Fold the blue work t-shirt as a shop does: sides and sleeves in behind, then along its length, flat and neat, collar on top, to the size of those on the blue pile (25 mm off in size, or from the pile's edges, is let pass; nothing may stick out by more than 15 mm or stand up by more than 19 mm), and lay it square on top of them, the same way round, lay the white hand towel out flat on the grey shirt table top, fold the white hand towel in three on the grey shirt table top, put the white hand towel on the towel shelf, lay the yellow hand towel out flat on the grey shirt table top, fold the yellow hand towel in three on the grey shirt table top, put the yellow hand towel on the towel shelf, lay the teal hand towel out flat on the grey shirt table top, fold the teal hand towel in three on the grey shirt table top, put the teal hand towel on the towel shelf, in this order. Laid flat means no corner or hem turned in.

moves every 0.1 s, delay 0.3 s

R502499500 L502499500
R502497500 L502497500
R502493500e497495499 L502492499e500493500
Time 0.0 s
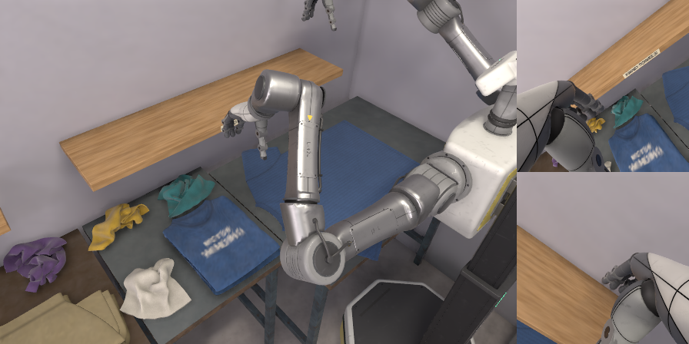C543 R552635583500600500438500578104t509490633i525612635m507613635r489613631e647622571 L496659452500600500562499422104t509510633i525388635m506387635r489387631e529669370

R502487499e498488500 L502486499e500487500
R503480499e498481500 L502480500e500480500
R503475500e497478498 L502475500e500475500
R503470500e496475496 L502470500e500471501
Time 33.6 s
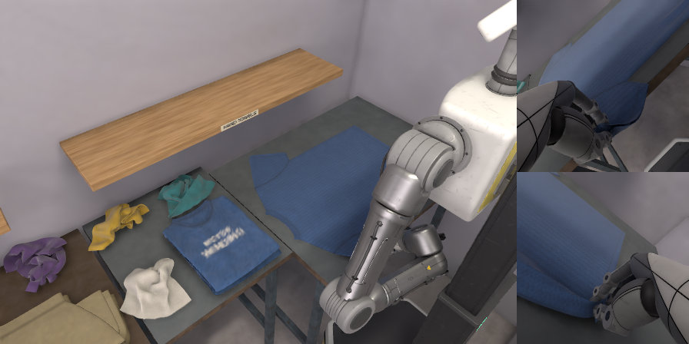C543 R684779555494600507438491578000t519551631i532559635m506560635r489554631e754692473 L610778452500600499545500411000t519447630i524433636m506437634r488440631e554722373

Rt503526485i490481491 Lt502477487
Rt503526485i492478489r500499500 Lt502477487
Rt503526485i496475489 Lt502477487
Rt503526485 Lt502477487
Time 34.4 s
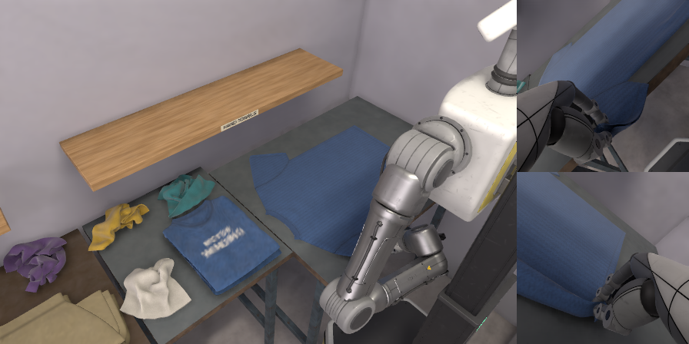C543 R684779555494600507438491578000t519552631i528563637m506559635r489553631e754692473 L610778453500600499545500411000t519447630i524433636m506437634r488440631e554722373

Rt503526485i494476489 Lt502477487
Rt503526485 Lt502477487
Rt503526485i493476489 L499498500t502477487
R499498500t503526485i491478490 L498494502499500499500t502477487
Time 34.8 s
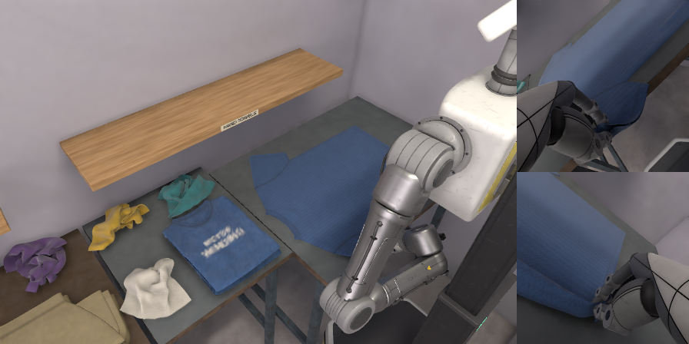C543 R684779555494600507438491578000t519552631i528562637m506559635r489553631e754693473 L610778453500600499545500411000t519447630i524433636m506437634r488440631e554722373

R499497500t503526485 L497491503499499499500t502477487
R498496501t503526485i493477489 L496488504499499499500t502477487
R498496501t503526485i496474488 L495487505498499499500t502477487
R497495501t503526485 L494485506498499499500t502477487e497501506
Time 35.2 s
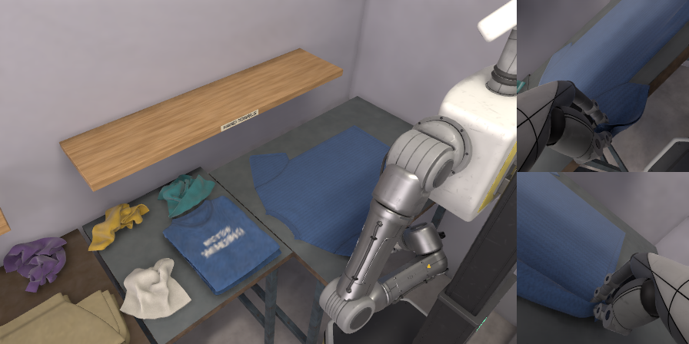C543 R684779555494600507438491578000t519552631i525563637m506559635r489553631e754692473 L609776453501600498545498411000t519447630i524433636m506437634r488441631e554722374

R497495501t503526485i493476489 L493484507498499499500t502477487e496501507
R497495502501500500500t503526485 L492483507498498498500t502477487e497501507
R497496503t503526485 L491482509498498498500t502477487
R497496503501500501500t503526485 L491482510498498499500t502477487
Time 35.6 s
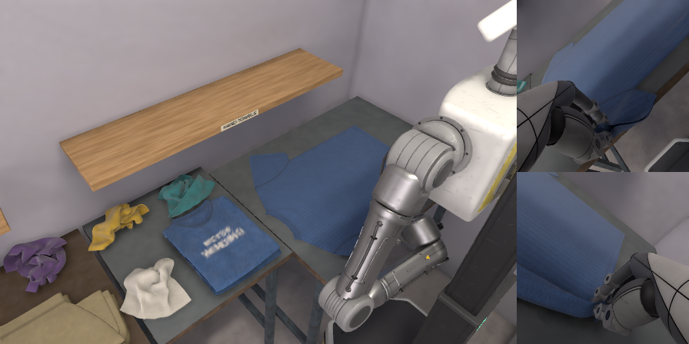C543 R683777556494600507438491578000t519552631i527562637m506559635r489553631e755692474 L607771456502600496546495412000t519447630i524433636m506437634r488441631e553722375

R496495503t503526485 L490482512497499499500t502477487
R496494503t503526485 L489481514497499498500t502477487
R496494504t503526485 L487481515497498498500t502477487
R496494505501500500500t503526485 L486481516497498498500t502477487e496504519
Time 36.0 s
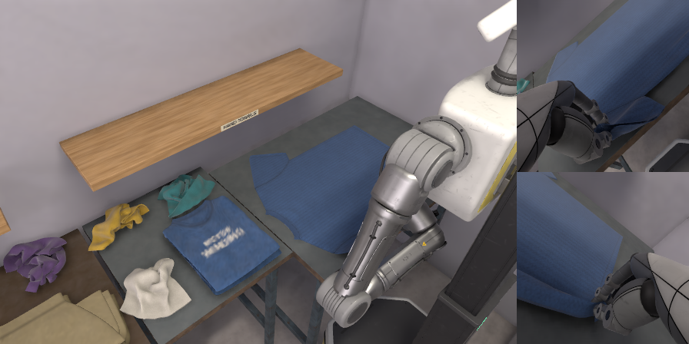C543 R682776557493599508438489578000t519552631i526563637m506559635r489553631e754692475 L604763460505600493548491413000t519447630i524433636m506437634r488441631e552723379

R495494505501500501500t503526485 L485481516497498498500t502477487e495504521
R494494505t503526485 L484482517497498498500t502477487e495503522
R494495505t503526485 L484483518497498498500t502477487
R495496506501500500500t503526485 L483484520497498498500t502477487
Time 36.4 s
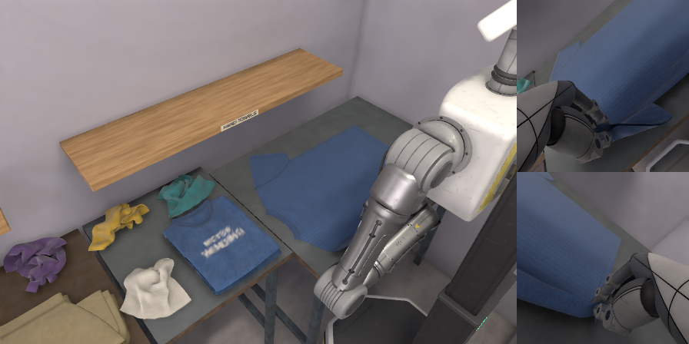C543 R681774559492599509438489578000t519552631i526563637m506559635r489553631e754692476 L598756466509599488550486415000t519447630i524433636m506437634r488441631e551724386

R495497506t503526485 L482486521497498498500t502477487
R494497506501500501500t503526485 L480487523497498498500t502477487
R493497506t503526485 L479489524496498498500t502477487e491499527
R492498507501500501500t503526485 L478491525497497498500t502477487e490498528
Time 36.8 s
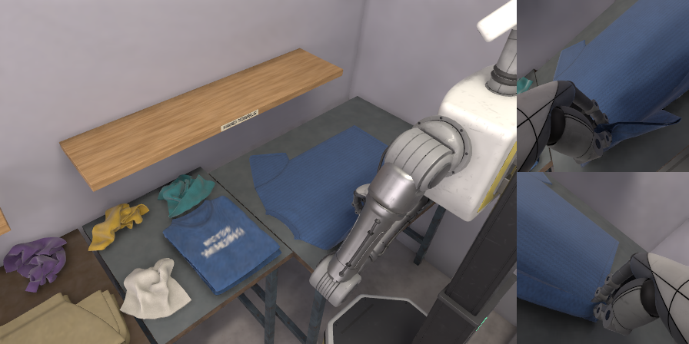C543 R679772562492599509438488578000t519552631i526563637m506559635r489553631e754693478 L592749475512598484552480417000t519447630i524433636m506437634r488441631e550725395

R492498507t503526485 L478493526497497498500t502477487e491497526
R493499507t503526485 L477496525497498498500t502477487
R494498507501500501500t503526485 L477498525497498498500t502477487
R494499507t503526485 L478501524497498498500t502477487
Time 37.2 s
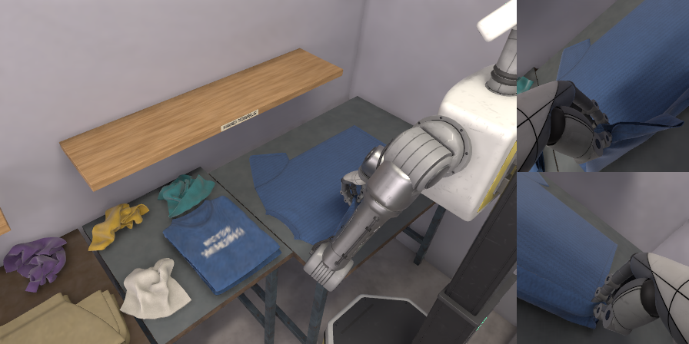C543 R675772565491599510439486578000t519552631i526563637m506559635r489553631e752695481 L583746485516596479554474420000t519447630i524433636m506437634r488441631e546725405

R494499507t503526485 L479503524497498498500t502477487
R493500507501499500500t503526485 L479505524497497498500t502477487
R493500507t503526485 L479507523497497497500t502477487e491494517
R494501507502500501500t503526485 L478510522497498497500t502477487
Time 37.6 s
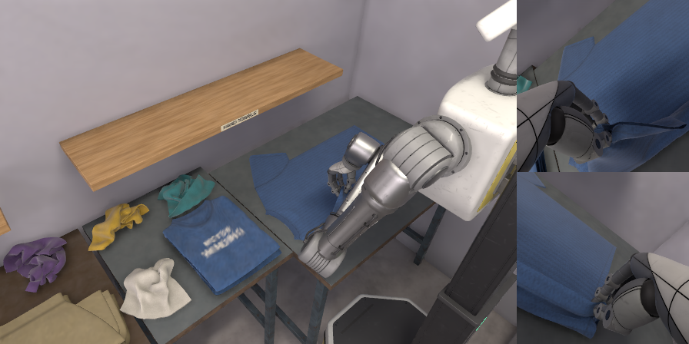C543 R673772569490599511439485578000t519552631i526563637m506559635r489553631e751697484 L575746496520595475555468423000t519447630i524433636m506437634r488441631e543723414

R495502506t503526485 L478512521498498498500t502477487
R495503505t503526485 L480513520498498498500t502477487
R495502505t503526485 L483514519498498498500t502477487
R495503505501500501500t503526485 L484515519498497498500t502477487
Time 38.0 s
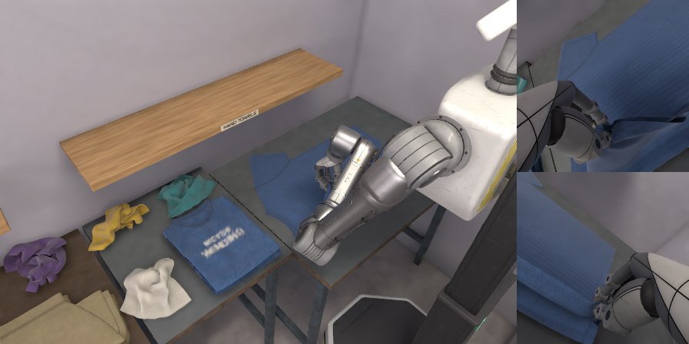C543 R670773572489599512438483577000t519552631i526563637m506559635r489553631e748699486 L566751505525592470556461427000t519447630i524433636m506437634r488441631e540721421

R495503505t503526485 L485516517498497499500t502477487
R495503504t503526485 L486518516498498499500t502477487
R496503503501500500500t503526485 L487519513498498498500t502477487
R497504503t503526485 L487520512498498498500t502477487
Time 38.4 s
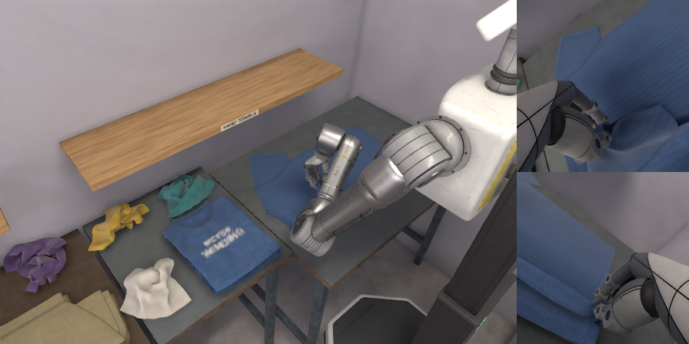C543 R668775575488598513439482577000t519552631i526563637m506559635r489553631e746701488 L559757514529590467557456430000t519447630i524433636m506437634r488441631e539719427

R497504503501500501500t503526485 L488519511498498498500t502477487
R496504503t503526485 L489518512498498499500t502477487
R496504502t503526485 L491517511498498499500t502477487
R498504502501500500500t503526485 L492516511498499499500t502477487
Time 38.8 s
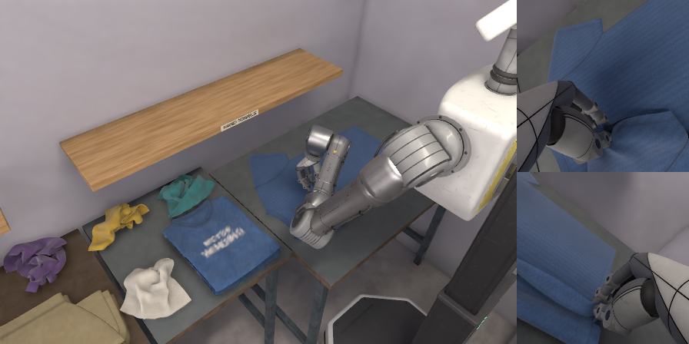C543 R667776577488598514439481577000t519552631i526563637m506559635r489553631e744703489 L554765519533588464557452434000t519447630i524433636m506437634r488441631e539717432

R498503501t503526485 L493516509499499499500t502477487
R498503501t503526485 L494515507499499499500t502477487
R498503501t503526485 L494514505499498499500t502477487
R499503501501500501500t503526485 L494512504499499499500t502477487
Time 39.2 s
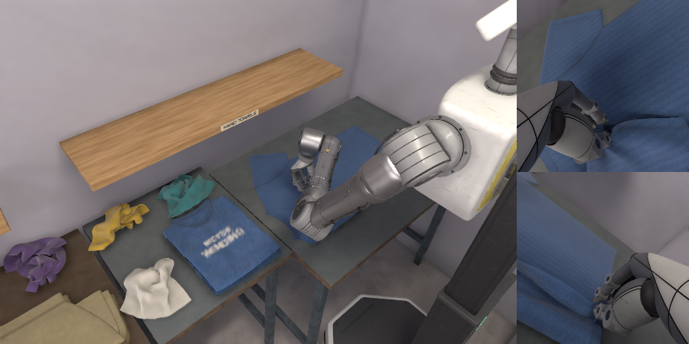C543 R666779578487598515439480577000t519552631i526563637m506559635r489553631e742705489 L551773524535585462557448437000t519447630i524433636m506437634r488441631e540716438

R499502501t503526485 L495511503499499499500t502477487
R499501500t503526485 L495510502t502477487
R498500499t503526485 L497507501500499500500t502477487
Rt503526485 L498503500t502477487
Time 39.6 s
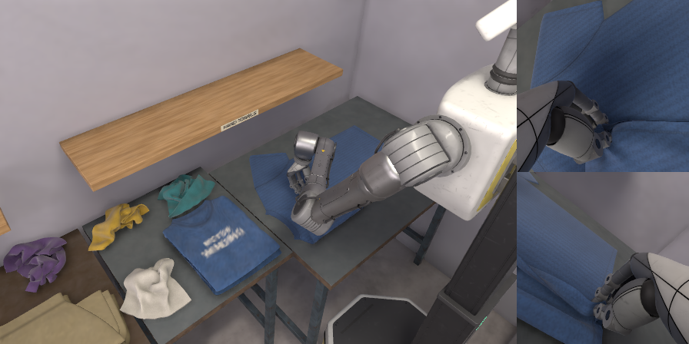C543 R665780579486598516439479576000t519552631i526563637m506559635r489553631e741706489 L549778526537584460557445439000t519447630i524433636m506437634r488441631e541715441

R500499499t503526485 Lt502477487
Rt503526485 Lt502477487
Rt503526485 Lt502477487
Rt503526485 L500499499t502477487
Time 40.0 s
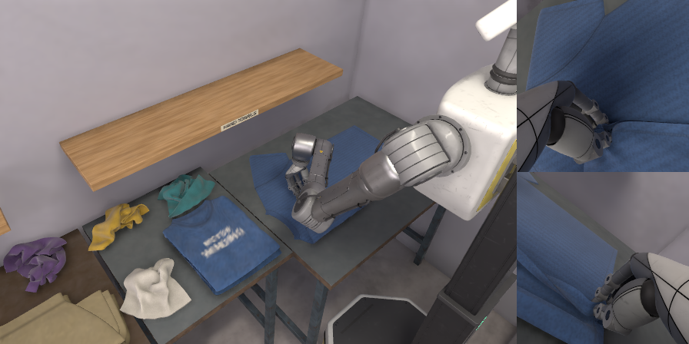C543 R665780579486598516439479576000t519552631i526563637m506559635r489553631e740707489 L548780527538584460558445440000t519447630i524433636m506437634r488441631e541715442

Rt503526485 Lt502477487
Rt503526485 L501498499t502477487
Rt503526485 Lt502477487
Rt503526485 Lt502477487
R500499498t503526485 Lt502477487
Rt503526485 Lt502477487
R500499499t503526486 Lt502477487
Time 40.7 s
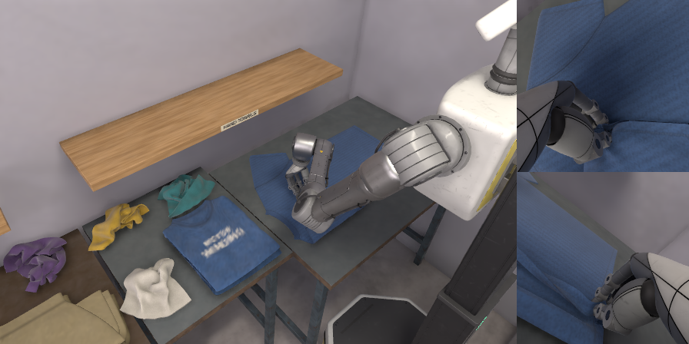C543 R665780579486598516439479576000t519552631i526563637m506559635r489553631e740707489 L548780527538584460558445439000t519447630i524433636m506437634r488441631e541715442

R498497501502500501500t501518491i495481492m500492496r500502500 L501499498t501486493i498519493m500506498r500499500
R496496502503500502500t499502499i497490496m501497499r500505500 Lt498502500i500510497m501502500r500496500e497499501
R495498502t497487503i499500499m501504500r500508500 L502498497t497518504i500500499m501495501r500492500
R495499503501500501500t498488503i499497498m501501500r500505500 L502497497t497516504i500502500m501498501r500496500
R496499503t497485503i499500499m501505500r500506500 L503497496500500499500t497517503i500497500m500495501r500496500
R497498503t499493501i500501500m500502500r500503500 L503497496t499506501i500498500m500499500
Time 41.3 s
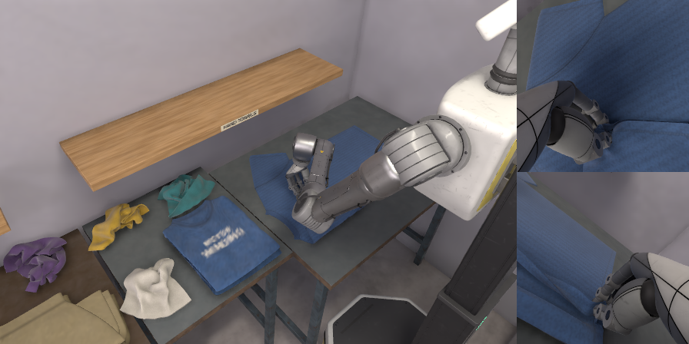C543 R664780580485597518439477576000t519551631i526564637m506559635r489557631e739708488 L549780527538584460558445439000t519450631i525435636m506438634r488438631e541715442

R497498503t499495500i500505500m500504500r500505500 L503497496t499504500i500495500m500496500r500495500
R497498502t499495500i500507500m500506500r500507500 L502497497t499505500i500493500m500493500r500493500
R497498502t499493500i500510500m500509500r500510500 L500498499t499506500i500493500m500493500r500493500
R497498503t499494500 L498498501
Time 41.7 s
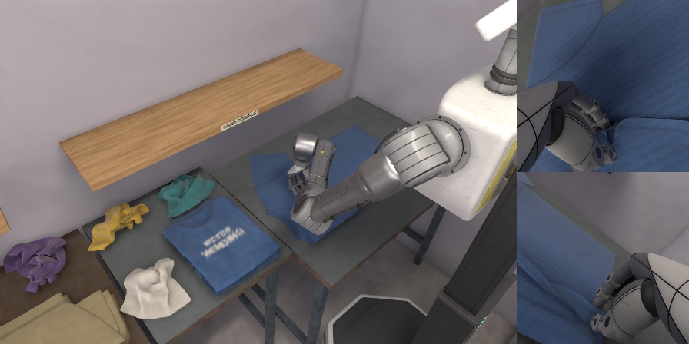C543 R662780582484597518440476576012t516536635i525563635m507564635r489564631e738708490 L550779526538584460558445439018t516468635i525433635m507433635r488433631e541715440

R496499504 L496498505
R495500505 L494498508
R495500506 L491497510
R494499507 L490497510
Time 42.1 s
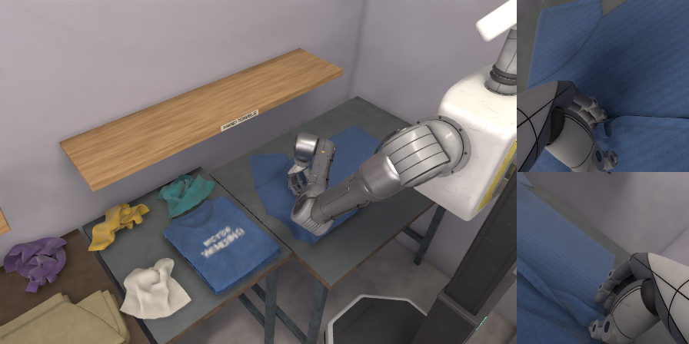C543 R661779583484597518440476576028t515529634i525573635m507573635r489574631e737709492 L550778526538583460557445439031t515473634i525426635m507426635r488425631e541715441

R494499506 L490496510
R494499505 L491495510m500499500
R494499506 L491495509501500501500
R495500506 L492495508502501502500t500501500i500499500r501499500
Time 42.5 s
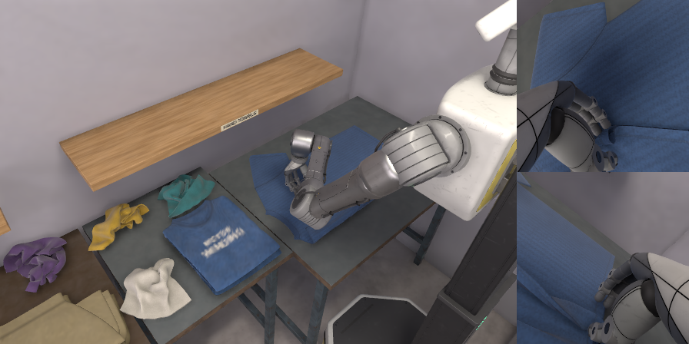C543 R659780586484597518439476576030t515528634i525574635m507573635r489574631e736710495 L546778531538583460557445440032t515473634i525425635m507426635r488425631e540712446

R495500506 L493495507503502503500t500501500i500498500m500499500r501498500
R494499506 L493493507504502504500
R494498506t500500499 L493492507505502504500t500502500i500498500m500498500r500498500
R494498505 L494491506505502504500i500499500
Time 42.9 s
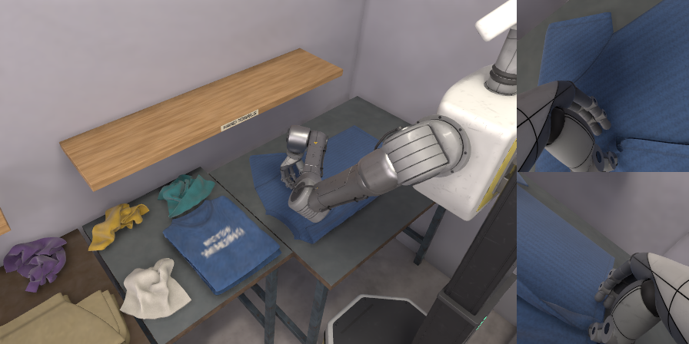C543 R657780589484597518440476576030t515528634i525574635m507573635r489574631e734711497 L543776535537584461558446438033t515474634i525425635m507425635r489424631e539710449

R494498505 L494490506505502504500t500503500i500498500m500497500r500498500
R494497506t500498500i500502500m500502500r500502500 L495490506505502504500t500501500i500499500m500499500r500499500
R493496508499500499500 L495490505505502504500t500503500i500498500m500498500r500498500
R490493510498500498500t500497501i500502500m500503500r500502500e497494523 L497490504504502504500t500501500
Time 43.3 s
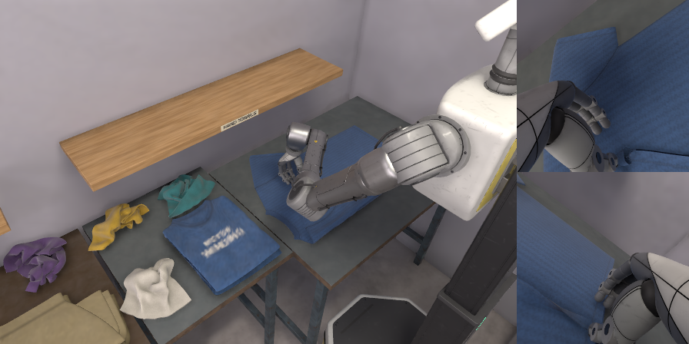C543 R654780592484597518440476576030t515528634i525574635m507573635r489574631e732711500 L540773538531589465559454433037t514476634i525423635m507423635r489422631e537710449

R487487512498500498500t499496500i500503500m500504500r500503500e497493525 L497490503504502503500t500502500i500498500m500498500r500498500
R488483513t500498500i500502500m500502500r500502500 L498491502503502503500
R489482510t499496500i500505500m500504500r500505500 L498494500502502502500t500502500i500499500
R493483508 L499495499502501501500i500499500
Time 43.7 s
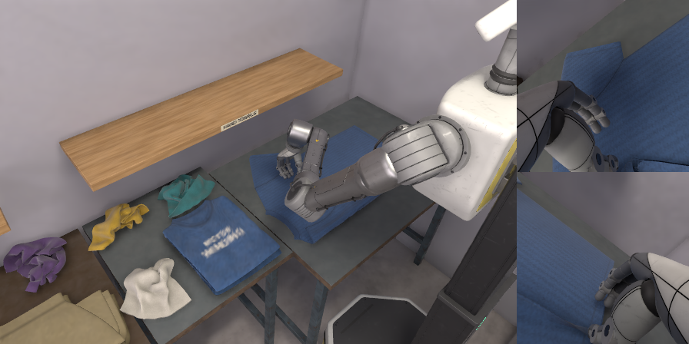C543 R651778596486598516439478576035t514525634i525576635m507576635r489577631e730710508 L538769541524592470559462429041t514478634i525421635m507420635r489420631e536709448

R496488504
hold
hold
hold
